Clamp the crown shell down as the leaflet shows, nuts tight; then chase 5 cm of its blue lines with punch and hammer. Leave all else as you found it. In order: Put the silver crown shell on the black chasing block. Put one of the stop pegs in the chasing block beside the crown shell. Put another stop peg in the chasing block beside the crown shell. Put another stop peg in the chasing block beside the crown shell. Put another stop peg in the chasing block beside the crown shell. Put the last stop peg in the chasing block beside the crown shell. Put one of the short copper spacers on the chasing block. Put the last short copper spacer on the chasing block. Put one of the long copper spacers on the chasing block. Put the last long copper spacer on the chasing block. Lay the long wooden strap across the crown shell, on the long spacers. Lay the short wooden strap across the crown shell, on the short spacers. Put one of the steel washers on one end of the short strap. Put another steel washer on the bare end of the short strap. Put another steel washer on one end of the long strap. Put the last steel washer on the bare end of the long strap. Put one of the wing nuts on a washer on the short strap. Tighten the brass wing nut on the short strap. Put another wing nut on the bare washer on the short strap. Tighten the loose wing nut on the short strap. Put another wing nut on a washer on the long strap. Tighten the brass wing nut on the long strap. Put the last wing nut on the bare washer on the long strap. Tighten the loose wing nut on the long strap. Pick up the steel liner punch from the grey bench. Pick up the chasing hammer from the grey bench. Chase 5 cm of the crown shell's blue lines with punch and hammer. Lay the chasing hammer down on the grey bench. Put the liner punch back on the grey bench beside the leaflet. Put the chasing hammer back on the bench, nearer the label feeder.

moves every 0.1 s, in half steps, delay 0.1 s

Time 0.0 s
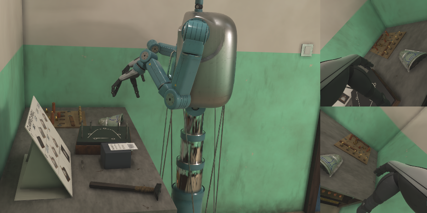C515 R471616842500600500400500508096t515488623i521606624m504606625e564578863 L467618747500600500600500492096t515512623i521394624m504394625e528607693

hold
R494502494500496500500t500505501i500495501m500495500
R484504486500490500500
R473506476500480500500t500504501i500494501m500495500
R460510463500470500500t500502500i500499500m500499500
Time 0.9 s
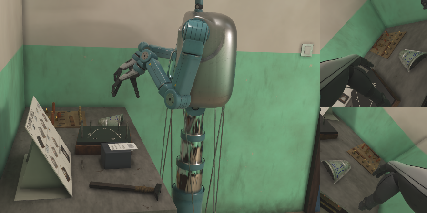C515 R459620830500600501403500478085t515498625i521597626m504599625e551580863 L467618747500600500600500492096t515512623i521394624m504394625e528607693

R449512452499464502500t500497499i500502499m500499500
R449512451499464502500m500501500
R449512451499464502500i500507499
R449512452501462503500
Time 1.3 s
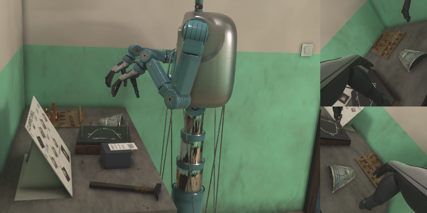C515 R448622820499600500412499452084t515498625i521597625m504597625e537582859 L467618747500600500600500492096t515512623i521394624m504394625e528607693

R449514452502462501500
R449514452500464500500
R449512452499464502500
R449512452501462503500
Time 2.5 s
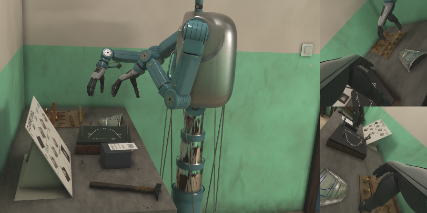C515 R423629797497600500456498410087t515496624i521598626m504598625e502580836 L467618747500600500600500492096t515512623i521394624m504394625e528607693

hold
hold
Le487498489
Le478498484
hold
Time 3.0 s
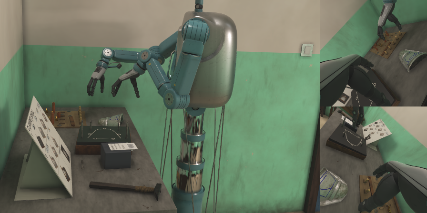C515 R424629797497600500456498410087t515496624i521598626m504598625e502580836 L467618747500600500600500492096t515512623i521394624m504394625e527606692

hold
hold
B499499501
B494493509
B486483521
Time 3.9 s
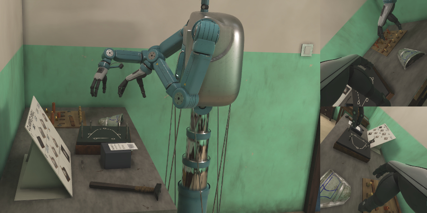C515 R428629795497600500463499407087t515496624i521598626m504598625e503580841 L475618748500600500600500500096t515512623i521394624m504394625e541606700

B468458551
B471463545
B477471535
B485482522
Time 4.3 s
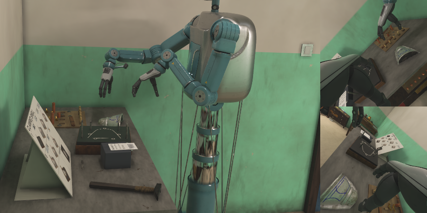C515 R437629793497600499479498402087t515496624i521598626m504598625e504580850 L492618755500600500599500516096t515512623i521394624m504394625e563606716

B495493509
hold
hold
hold
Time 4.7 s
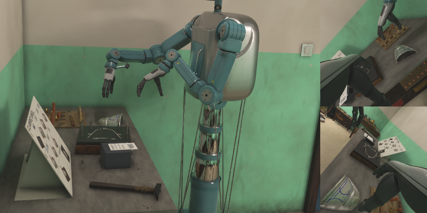C515 R440629793497600499484498401087t515496624i521598626m504598625e504580852 L497618758500600500598500521096t515512623i521394624m504394625e569606721

hold
hold
hold
hold
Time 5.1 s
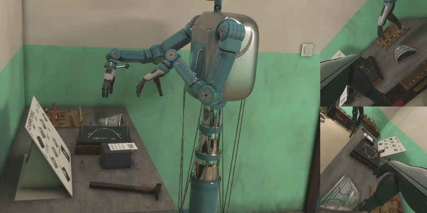C515 R440629792497600499484498401087t515496624i521598626m504598625e504580852 L497618757500600500598500521096t515512623i521394624m504394625e568606721

hold
hold
R500510500e501514498 L500510500e500510500
R500528500e502532494 L500526500e500526500
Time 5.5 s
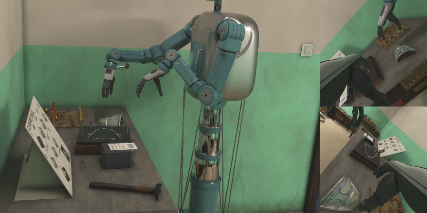C515 R440629792497600499484498401087t515496624i521598626m504598625e504580852 L497618757500600500598500521096t515512623i521394624m504394625e568606721

R500544500e502548494 L500544500e501540498
R500552500e502552494 L500552500e503546499
R500552500e501552496 L500550500e503546499
R500546500e501550498 L500544500e500544500
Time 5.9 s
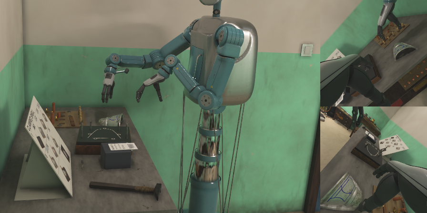C515 R440637792497600499484498401087t515496624i521598626m504598625e504589851 L497626757500600500598500521096t515512623i521394624m504394625e569614721

R500542500e501548498 L500542500e498544499
R500536500e499548502 L500536500e496542501
R500520500e497538503 L498522499e490536503
hold
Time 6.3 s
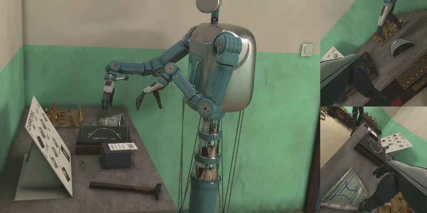C515 R440646792497600499484498401087t515496624i521598626m504598625e504599851 L497635757500600500598500521096t515512623i521394624m504394625e569623720

hold
hold
L502502501
hold
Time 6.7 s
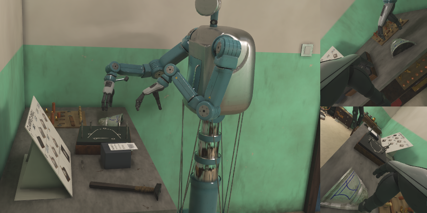C515 R440647792497600499484498401087t515496624i521598626m504598625e504602851 L496636757500600500598500521096t515512623i521394624m504394625e568625721

hold
Lt517491502i501493497m500497500
Lt548461497i502480490m500484497
Lt558431479i504471482m500471491
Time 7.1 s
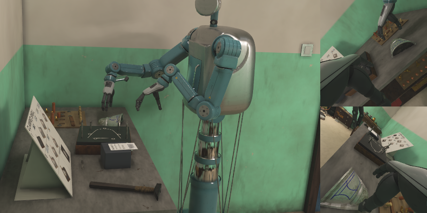C515 R440647792497600499484498401087t515496624i521598626m504598625e504602851 L497636757500600500598500521096t519510624i521393624m504393625e568625721

Lt536413459i505470476m500463482
Lt497422456m500471481
Lt480452472
Lt483481490i500497496
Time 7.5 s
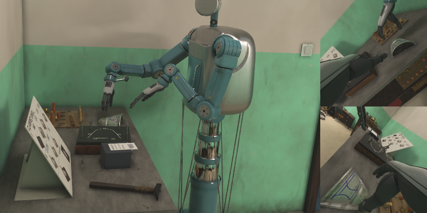C515 R440647792497600499484498401087t515496624i521598626m504598625e504602851 L497636757500600500598500521047t578419586i526361603m504353609e568625721

Lt491496501i501502502m500506505
Lt493505509i502508508m500548523
Lt488513514i503516512m501596505
Lt480518514i502523514m501598457
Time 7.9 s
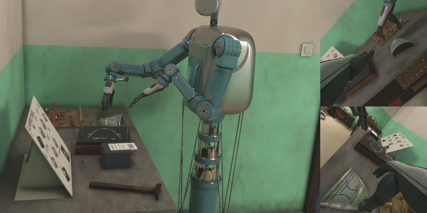C515 R440647792497600499484498401087t515496624i521598626m504598625e504602851 L497636757500600500598500521027t560400578i527363604m504354609e568625721

Lt478515509m501557439
Lt485509504
Lt494504501i500502500
Lt499503500i500499499m500500496
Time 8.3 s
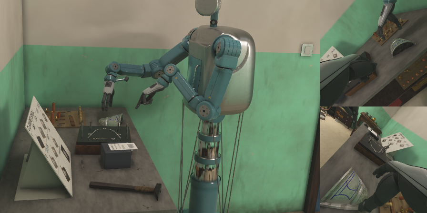C515 R440647792497600499484498401087t515496624i521598626m504598625e504602851 L497636757500600500598500521000t534419595i529391623m505460568e568625721

hold
L497500509
L490504535503502503500e480496502
L481508566506506506500e460490499
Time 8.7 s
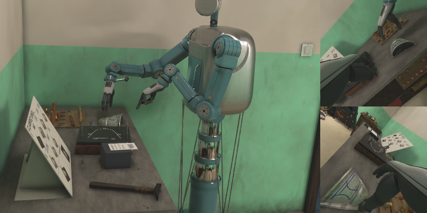C515 R440647792497600499484498401087t515496624i521598626m504598625e504602851 L496636758500600500598500521000t533422595i528393624m505460564e568625721

L477514591508508507500e445484500
L476522606507508509500e433476504
R500500500 L480536605507506511500e424470505
L481548591504502512500e423464503
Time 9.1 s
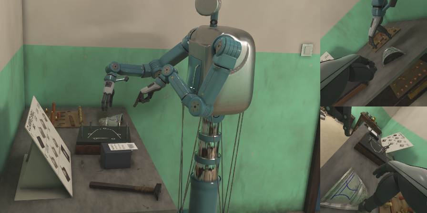C515 R440647792497600499484498401087t515496624i521598626m504598625e504602851 L492638773496600504598504517000t533422595i528394624m505460564e556622722

L477554566500500513500e425460503
L472554539498498512500e434458502
L469550517498494512500e444462502
L471538503499494510500e460468501
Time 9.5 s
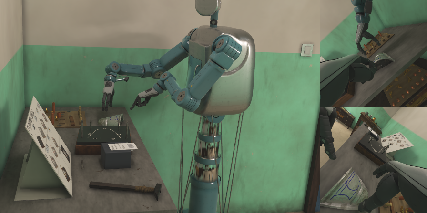C515 R440647792497600499484498401087t515496624i521598626m504598625e504602851 L486650790486599503598514516000t533422595i528394624m505460564e541613723

L479524495497496508500e475480500
L489510494e488490498
hold
hold
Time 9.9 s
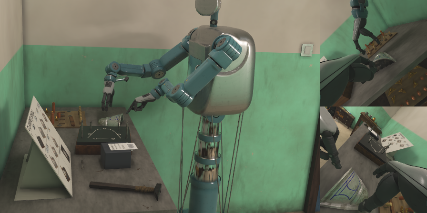C515 R440647792497600499484498401087t515496624i521598626m504598625e504602851 L481656790480598501596519519000t533422595i528394624m505460564e535609723

R503506499501498496500 L502500501503500499500
R505514498502498494500
R503520497501498496500
R501522498
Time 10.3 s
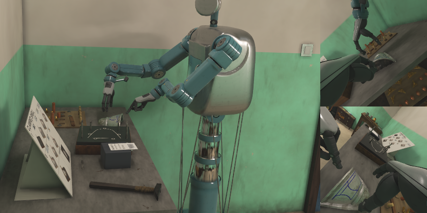C515 R441648792499600500485499401087t515496624i521598626m504598625e504602850 L482656790480598502596519520000t533422595i528394624m505460564e535609723

R501514498
R500506500
hold
hold
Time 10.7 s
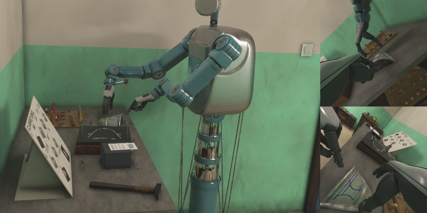C515 R441651792500600500485500401087t515496624i521598626m504598625e504602849 L482656790481598502596519520000t533422595i528394624m505460564e535609723

hold
R502518501501498498500 L496518501
R503540499 L491536501499498502500
R503556499500498500500 L486554504
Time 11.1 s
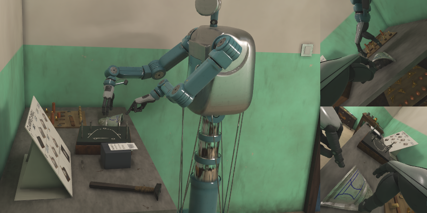C515 R441654792500600500486500401087t515496624i521598626m504598625e504602849 L481658790481598502596519520000t533422595i528394624m505460564e535609723

R501562498500498500500 L482560504499498502500
R500556500 L480552504500498500500
R500542500 L480536502
R500522500 L487518500
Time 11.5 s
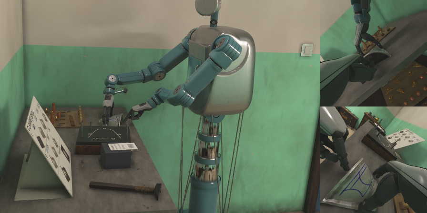C515 R441666792501600500487500401087t515496624i521598626m504598625e504603844 L477669791480598501596519521000t533422595i528394624m505460564e538610728

Li501496498
hold
Li501495497
Li501494496
Rt500506500i500496500m500495500 Li501494496
Li501493495
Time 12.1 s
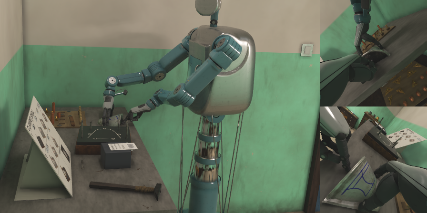C515 R441668792501600500487500401087t515496624i521598626m504598625e504604843 L476671790480598501596519521000t533422595i528395624m505460564e538610729

Rt500506500i500496500m500495500 Li501493494
Rt500507501m500497500 Li501492494
Rt501523500i500488501m500492500 Li501493494
Rt502537497i499479500m500486499 Li502491494
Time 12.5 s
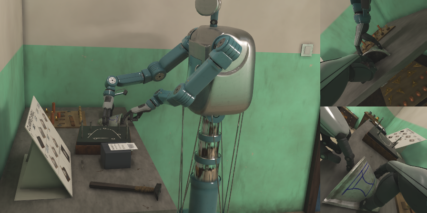C515 R441667792500600500487500401078t514501624i521593626m504596625e504604843 L476671790480598501596519521000t533422595i528391620m505460564e538610729

Rt503541495i499477500m501483499 Li501494497
Rt506539493i499476498m501480498
Rt507538493i500476498m501479498 Li501495499
Li501495499
Li501495500
R504504499
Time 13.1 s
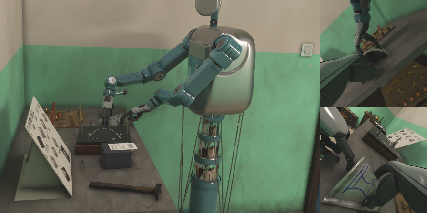C515 R441667792500600500487500401071t512506624i521588626m504596625e504603843 L476671790480598501596519521000t533422595i529390619m505460564e538610729

R508504501 L492500499i502496499
R513504500 L487500500i502494498
R515504499t508539493 L487500500i502494498
R515506499 L489498500
